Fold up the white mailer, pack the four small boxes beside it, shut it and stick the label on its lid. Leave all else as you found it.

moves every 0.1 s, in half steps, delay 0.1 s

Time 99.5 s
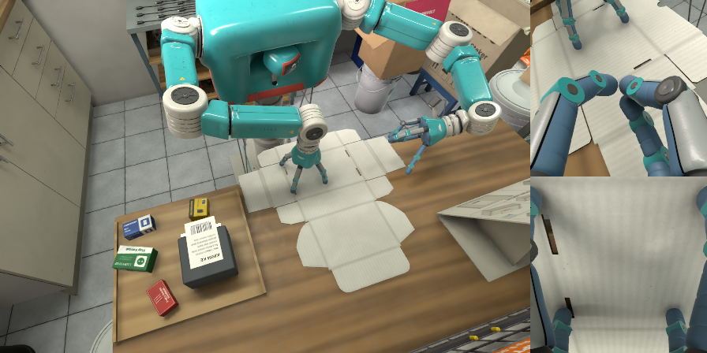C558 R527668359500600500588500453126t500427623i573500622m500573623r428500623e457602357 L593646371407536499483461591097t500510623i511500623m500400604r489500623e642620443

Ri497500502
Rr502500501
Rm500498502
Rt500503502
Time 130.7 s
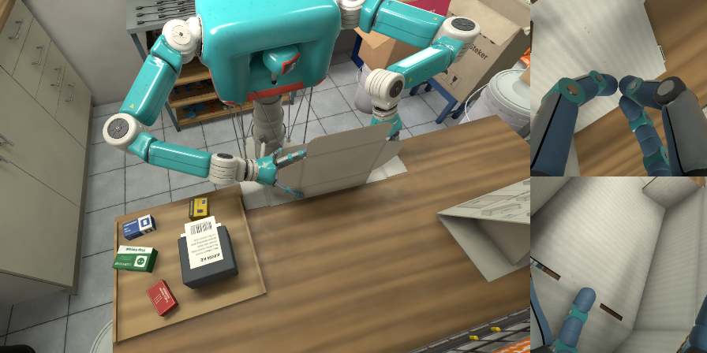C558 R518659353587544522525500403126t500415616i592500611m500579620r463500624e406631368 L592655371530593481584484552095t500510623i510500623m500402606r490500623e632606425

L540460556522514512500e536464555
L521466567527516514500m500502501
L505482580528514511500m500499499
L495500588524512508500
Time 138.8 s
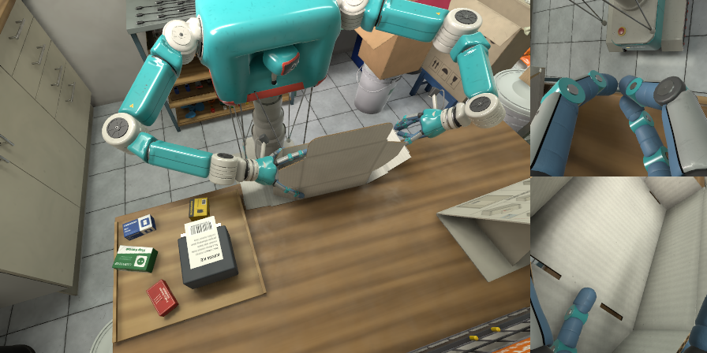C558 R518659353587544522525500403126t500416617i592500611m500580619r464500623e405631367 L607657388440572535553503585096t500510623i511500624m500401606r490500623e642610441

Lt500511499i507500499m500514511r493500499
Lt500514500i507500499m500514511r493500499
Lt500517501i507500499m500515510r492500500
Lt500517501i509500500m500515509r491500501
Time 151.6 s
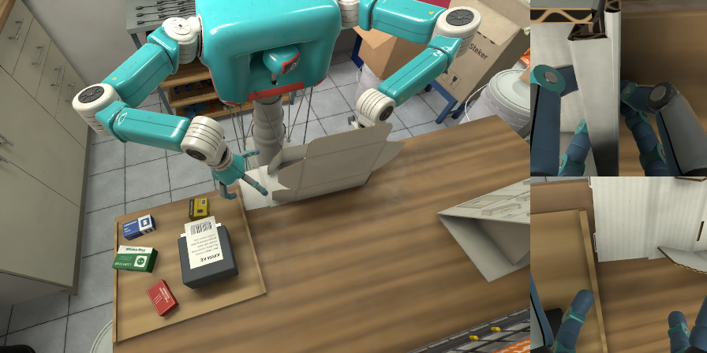C558 R481646338520598509587487452126t500419619i592500611m500576621r460500623e406604363 L571667363503599485552511585010t500505623i519500619m500481620r495500622e623596416

R486486486464462540500e533466488
R486486488464462539500e523464494
R484486489464462539500
R484488489466464536500
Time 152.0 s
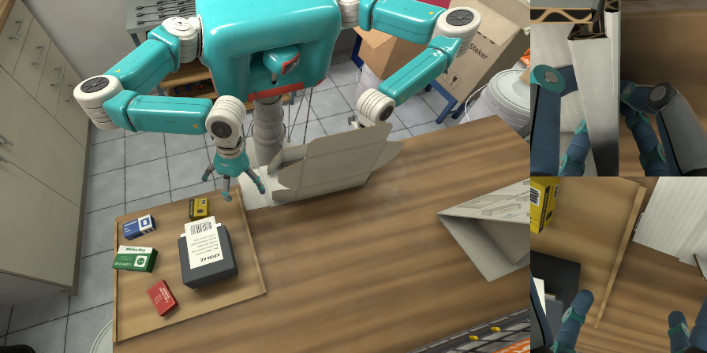C558 R477644334492598482598504480126t500419619i592500611m500576621r460500623e412597361 L571667363503599485552511585010t500505623i519500619m500481620r495500622e623596416

R491494493480478524500
hold
R500496500498500500500
R500498500
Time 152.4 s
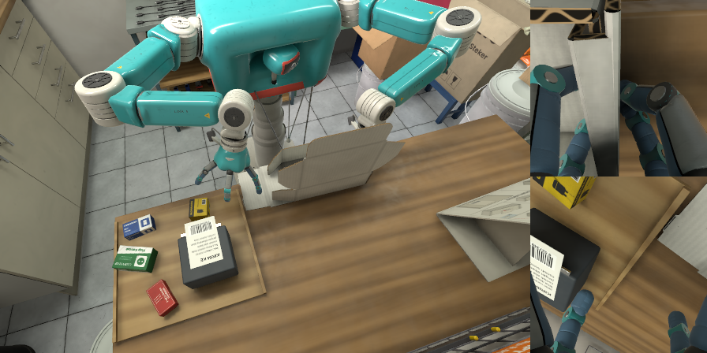C558 R476643332482593468598516492126t500419619i592500611m500576621r460500623e415594361 L571667363503599485552511585010t500505623i519500619m500481620r495500622e623596416

hold
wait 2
R498498502
R496498503
hold
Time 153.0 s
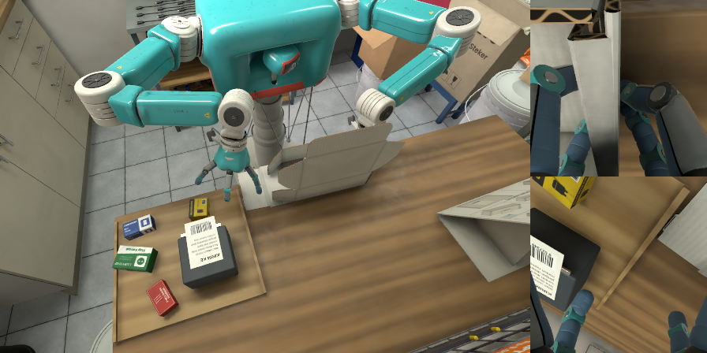C558 R475643333482593468598516491126t500419619i592500611m500576621r460500623e414594361 L571667363503599485552511585010t500505623i519500619m500481620r495500622e623596416

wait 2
Rt500509503i490500507m500512493r508500502
Rt500519508i485500509m500515491r506500502
Rt500526509i485500509m500515491r507500502
Rt500526507i484500508m500514490r507500502
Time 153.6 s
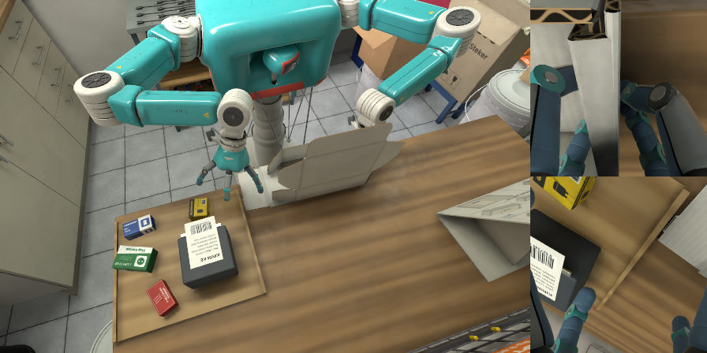C558 R475643333482593468598516491126t500427622i585500616m500584617r464500624e414594361 L571667363503599485552511585010t500505623i519500619m500481620r495500622e623596416

Rt500527504i484500507m500509492r507500502
Rt500527501i484500506r508500501
Rt500527498i483500504m500503496r510500499
Rt500526495i483500503m500505495r511500498
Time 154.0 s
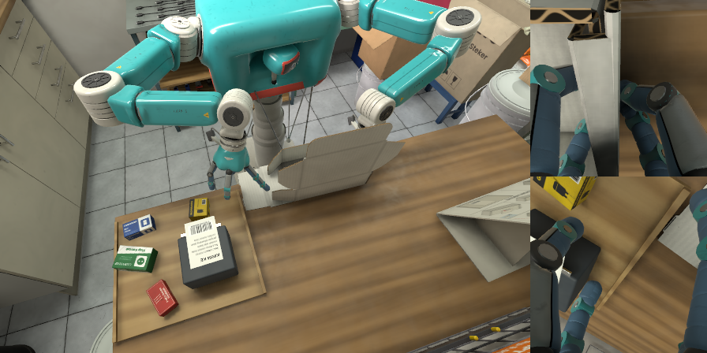C558 R475643333482593468598516491121t500461630i567500625m500596609r472500627e414594361 L571667363503599485552511585010t500505623i519500619m500481620r495500622e623596416

Rt500519495i483500503m500505495r511500498
Rt500512496i483500501m500505495r511500498
Ri483500500m500503497r509500498
Ri483500499m500502498
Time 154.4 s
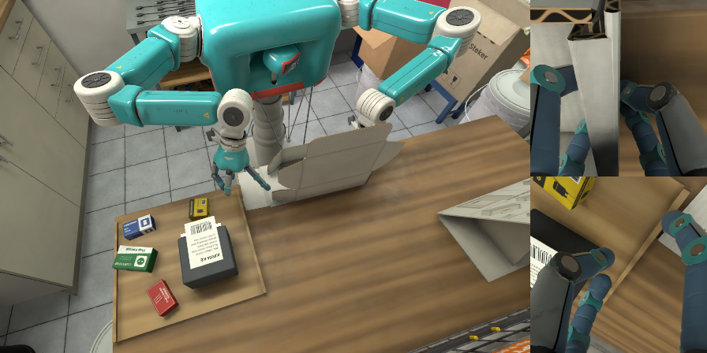C558 R475643333482593468598516491097t500489624i544500629m500599606r485500624e414594361 L571667363503599485552511585010t500505623i519500619m500481620r495500622e623596416

R500502498t500501499i483500498
R501528484i485500497m500499500
R503556471500498500500i486500498
R512562474i488500498m500498501
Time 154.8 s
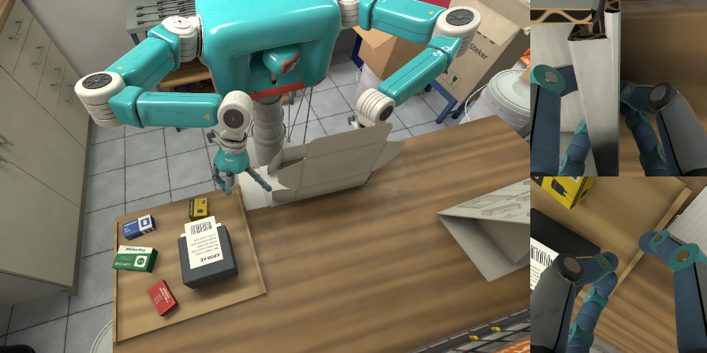C558 R476647330482593468598516491096t500490623i525500626m500599605r490500623e415597360 L571667363503599485552511585010t500505623i519500619m500481620r495500622e623596416

R526552487i489500498
R539542502i490500497
R541534513
R518518535
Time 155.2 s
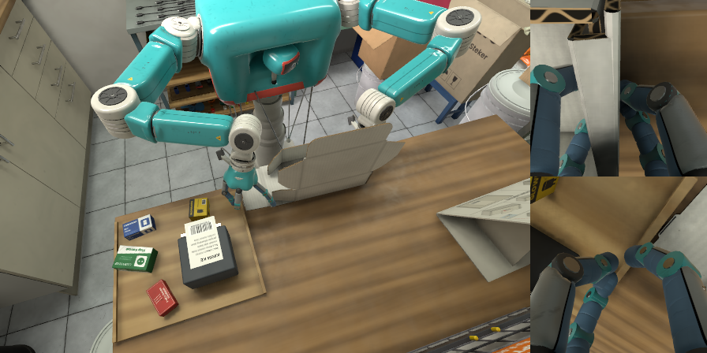C558 R481657328482593468598516492091t500490623i514500625m500595609r490500623e420602358 L571667363503599485552511585010t500505623i519500619m500481620r495500622e623596416

R495506556
R496498563
R513498563m500504497
R534498557
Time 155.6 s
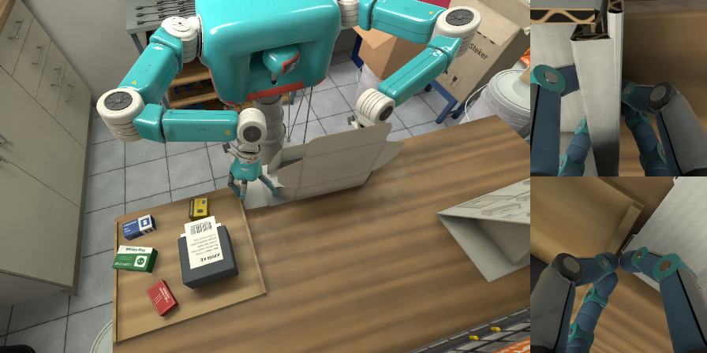C558 R482660338482593467598516492091t500490623i510500623m500595609r490500623e421604358 L571667363503599485552511585011t500505623i519500619m500481620r495500622e623596416

R546496547m500504497e547500490
R558496531m500504496e559498490
R563498512m500503497
R564498493m500500499
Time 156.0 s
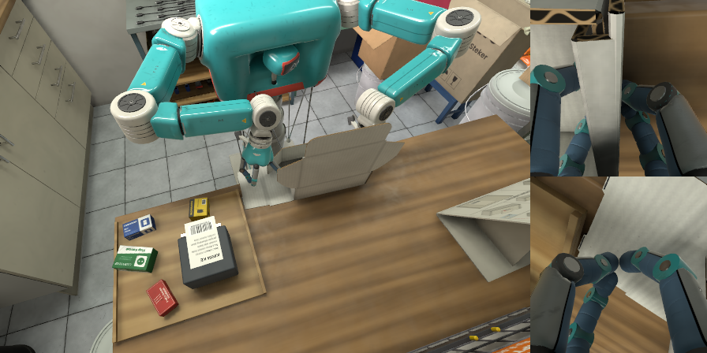C558 R491660348482593468598516492095t500490623i510500623m500599606r490500623e430604357 L571667363503599485552511585011t500505623i519500619m500481620r495500622e623596416

R559498478m500502498
R547498468
R530498471
R496494499i499500500
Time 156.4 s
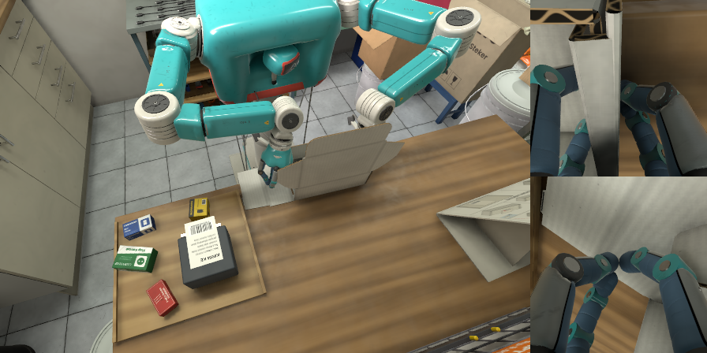C558 R504660344482593468598516492094t500490623i510500623m500598607r490500623e442605356 L571667363503599485552511585010t500505623i519500619m500481620r495500622e623596416

R465488530m500501499
R443480532i499500501
R433474521502500500500i500500501
R432464516508496501500
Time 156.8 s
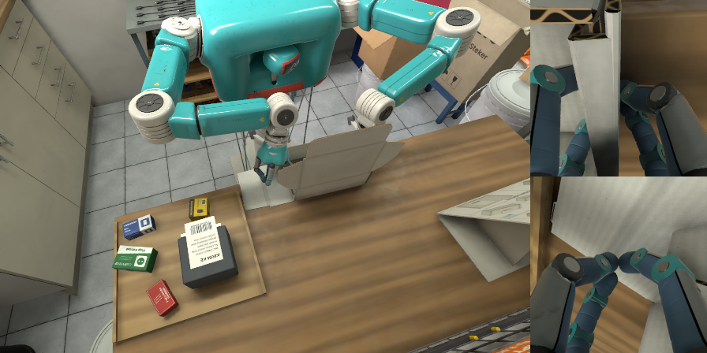C558 R496657347483593468598516492096t500490623i509500624m500600605r490500623e433603356 L571667363503599485552511585010t500505623i519500619m500481620r495500622e623596416

R434458519516490499500i500500499
R443460534526486500500
R450468553533484501500
R459482572531486501500i501500500
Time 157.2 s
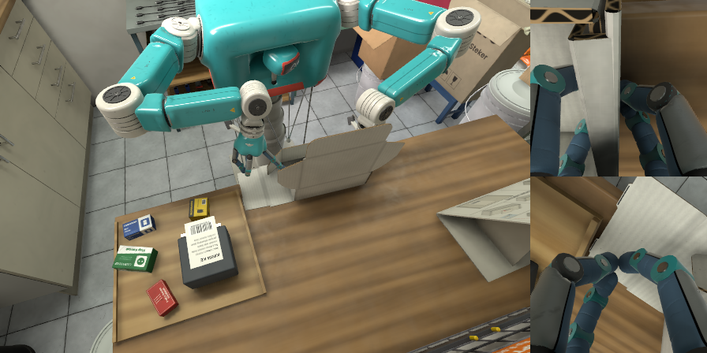C558 R484650352485596477599516501096t500490623i509500623m500600605r490500623e421600358 L570667363503599485552511585010t500505623i519500619m500481620r495500622e623596416

R470500584525488502500e473494509
R474516577519490503500e487504506
R479528558515494504500
R485548529
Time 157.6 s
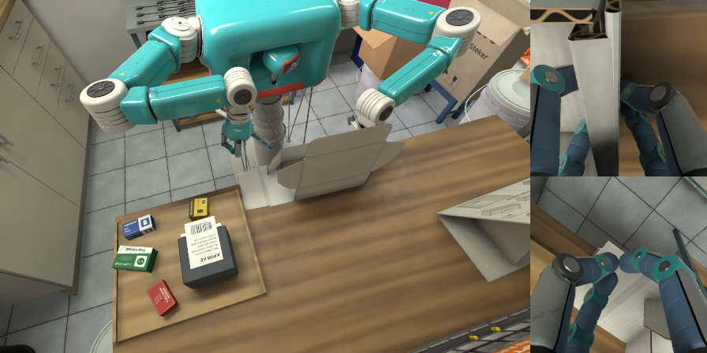C558 R476651370484599494598516514096t500490623i510500623m500600605r490500623e414600360 L571667363503599485552511585010t500505623i519500619m500481620r495500622e622596416

R492558499504498501500
R496538464
R500514439
R513500431
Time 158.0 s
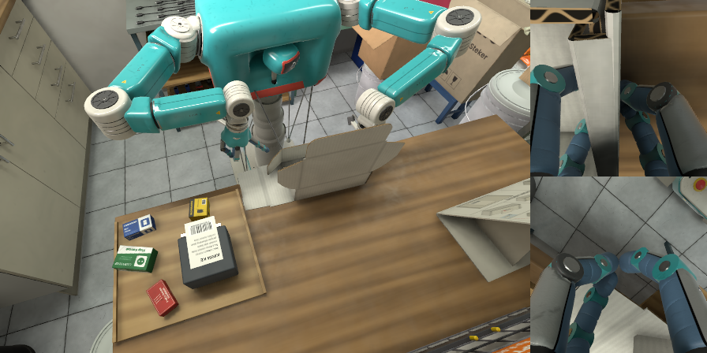C558 R474660369483599498597517516096t500490623i510500623m500600605r490500623e412605361 L571667363503599485552511585010t500505623i519500619m500481620r495500622e622596416

R528498437
R545496452
R559496468498500500500
R567498489
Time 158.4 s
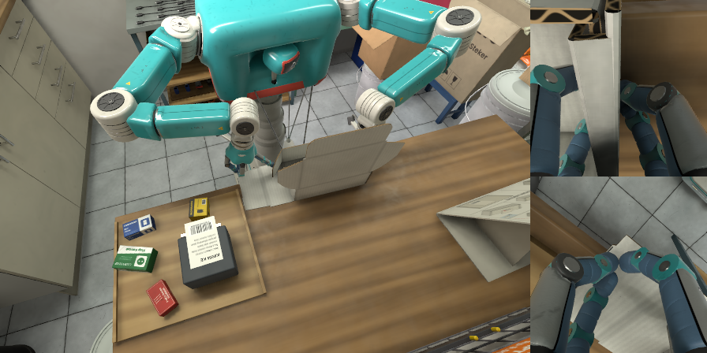C558 R480660356484599498597517516096t500490623i510500623m500600605r490500623e417606359 L570667363503599485552511585010t500505623i519500619m500481620r495500622e622596416

R569498511
R560498532
R551498548m500501499
R533498553
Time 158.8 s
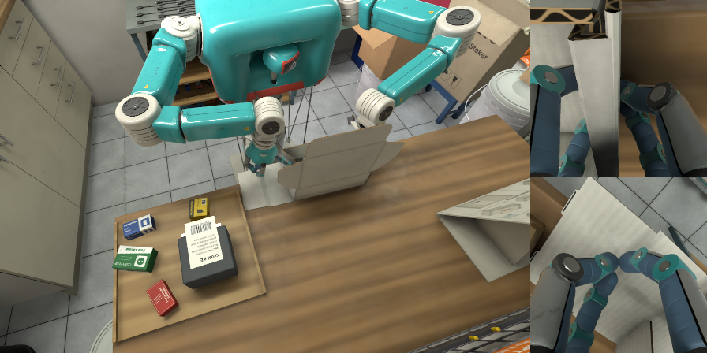C558 R495660359483599497597517515095t500490623i510500623m500599606r490500623e434607357 L571667363503599485552511585010t500505623i519500619m500481620r495500622e622596416

R516496544
R496494501
R481490459
R460480446
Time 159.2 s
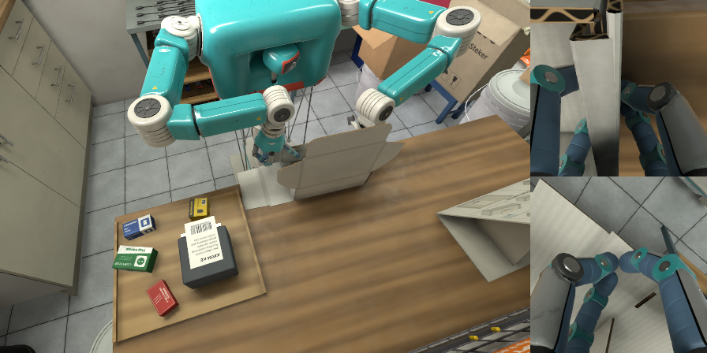C558 R498660364483599497597517515095t500490623i510500623m500599606r490500623e436607357 L570667363503599485552511585010t500505623i519500619m500481620r495500622e622596416

R448474456
R463480476
R487490492
hold
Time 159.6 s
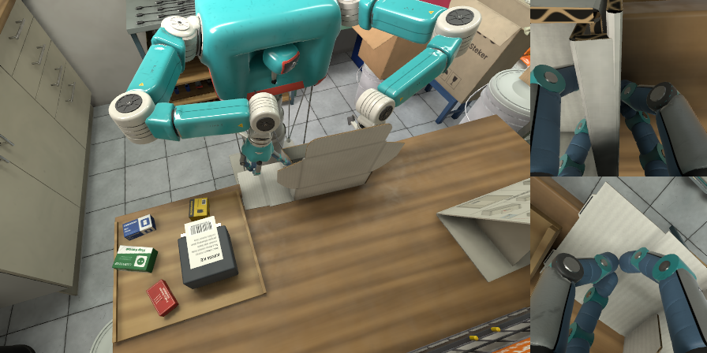C558 R490656355484599497597517515095t500490623i510500623m500599606r490500623e427605357 L570667363503599485552511585010t500505623i519500619m500481620r495500622e622596416

hold
hold
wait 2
R502498502
hold
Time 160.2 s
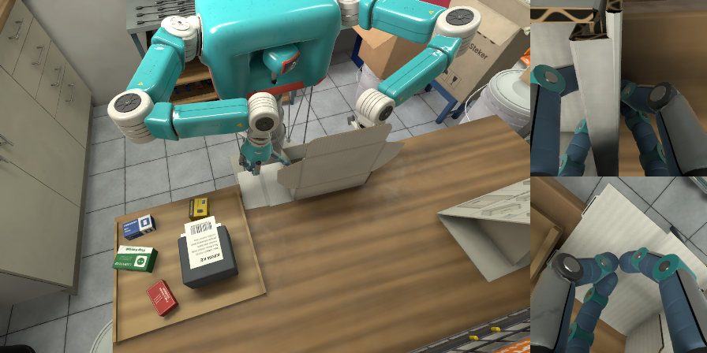C558 R490656355483599497597517515095t500490623i510500623m500599606r490500623e427605357 L570667363503599485552511585010t500505623i519500619m500481620r495500622e622596416

hold
hold
R470478505e470480505
R441460512500502498500
R429462526501504492500
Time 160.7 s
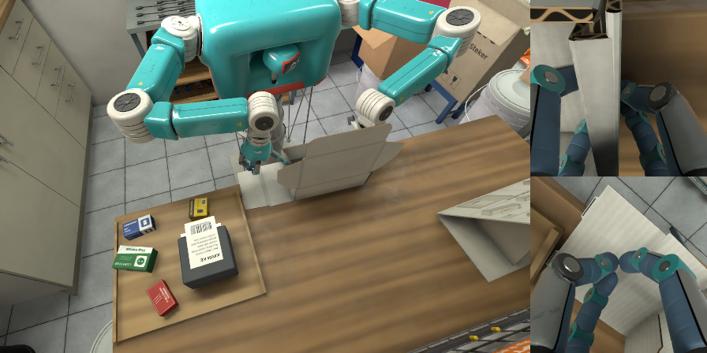C558 R486653356484599497597517515095t500490623i510500623m500599606r490500623e421601358 L570667363503599485552511585010t500505623i519500619m500481620r495500622e623596416

R437480537503506481500
R446506542503512469500
R452526542503516459500
R454536542505516455500
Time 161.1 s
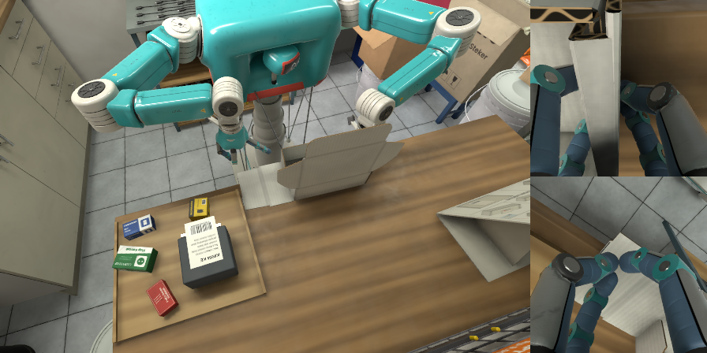C558 R474651362497600498599503510096t500490623i510500623m500599606r490500623e405601364 L570667363503599485552511585010t500505623i519500619m500481620r495500622e623596416

R454540538502516453500
R451558520495512458500
R445576501487506462500
R444586491484504464500
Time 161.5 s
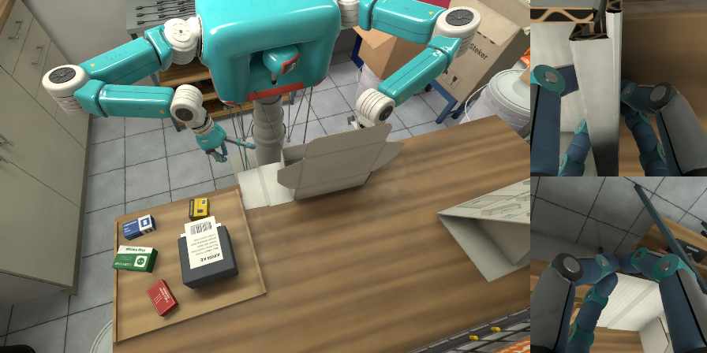C558 R465660369529596497596471499096t500490623i510500623m500599606r490500623e379603383 L570667363503599485552511585010t500505623i519500619m500481620r495500622e623596416

R446586491482504466500
R462582492485506472500
R481578495488508480500
R497576496491508485500
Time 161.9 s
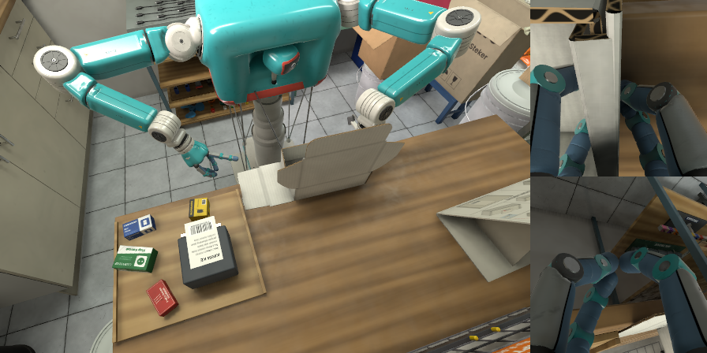C558 R455681367552584485585447501096t500490623i510500623m500599606r490500623e367605399 L570667363503599485552511585010t500505623i519500619m500481620r495500622e623596416

R507568495492508489500
R519540483495506495500e510552486
R529510467498504498500
R533496458500504500500
